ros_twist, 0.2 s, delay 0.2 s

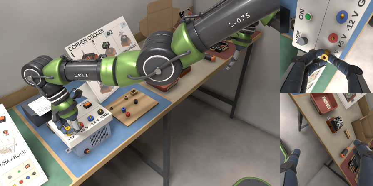R 491 -79 172, 57 14 -81, 80 -30 51, 126, tips 0 -75 146, 12 74 147, -12 74 147. L 523 659 142, 20 9 -98, -88 -42 -22, 2, tips 0 11 144, 12 -13 147, -12 -4 144. Base. Camera -64 722 703, 66 -41 -63, -57 -82 -7

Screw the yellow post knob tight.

right_twist: {linear: {x: 0.000, y: 0.000, z: 0.000}, angular: {x: 0.00, y: 0.00, z: 0.00}}
right_gripper: {position: 0.126}
right_thumb: {thumb_x: 0.000, thumb_y: 0.000, thumb_z: 0.000}
right_index: {index_x: 0.000, index_y: 0.000, index_z: 0.000}
right_middle: {middle_x: 0.000, middle_y: 0.000, middle_z: 0.000}
left_twist: {linear: {x: -0.003, y: 0.003, z: 0.001}, angular: {x: -0.02, y: 0.02, z: -0.66}}
left_gripper: {position: 0.000}
left_thumb: {thumb_x: 0.000, thumb_y: 0.000, thumb_z: 0.000}
left_index: {index_x: 0.000, index_y: 0.000, index_z: 0.000}
left_middle: {middle_x: 0.000, middle_y: 0.000, middle_z: 0.000}
cmd_vel: {linear: {x: 0.000, y: 0.000}, angular: {z: 0.00}}
